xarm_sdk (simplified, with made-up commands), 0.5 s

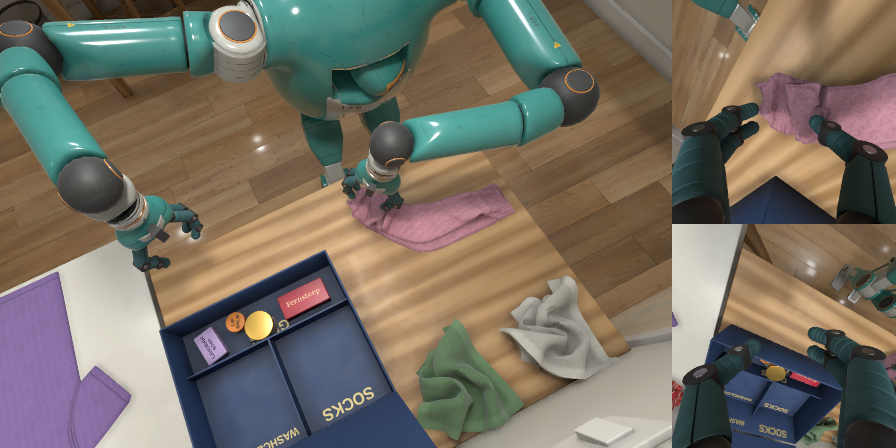R 370 -461 189, -1 1 -100, -58 82 1, 52, tips 0 -35 145, 12 34 147, -12 34 147. L 350 -85 50, -13 -13 -98, 73 66 -18, 56, tips 0 37 145, 12 -35 147, -12 -36 147. Base. Camera 719 -216 852, -39 5 -92, 34 94 -9
right.set_servo_cartesian([370.1, -460.5, 189.5, 179.5, 0.0, -144.8])
right.set_gripper_position(352)
right.move_thumb(0.0, -35.2, 145.4)
right.move_index(11.5, 34.0, 146.5)
right.move_middle(-11.5, 34.2, 146.6)
left.set_servo_cartesian([350.4, -85.5, 50.0, -169.4, 0.4, 132.0])
left.set_gripper_position(375)
left.move_thumb(0.0, 37.0, 145.1)
left.move_index(11.5, -35.4, 146.9)
left.move_middle(-11.5, -36.0, 146.8)
base.move(0.0, 0.0, 0.0)

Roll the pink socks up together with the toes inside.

right.set_servo_cartesian([370.2, -460.5, 189.5, 179.5, 0.0, -144.8])
right.move_thumb(0.0, -34.9, 145.3)
right.move_index(11.5, 33.8, 146.5)
right.move_middle(-11.5, 34.4, 146.5)
left.set_servo_cartesian([348.5, -87.8, 49.8, -175.3, 0.7, 131.9])
left.set_gripper_position(373)
left.move_thumb(0.0, 36.9, 145.0)
left.move_index(11.5, -36.4, 146.7)
left.move_middle(-11.5, -35.0, 146.8)
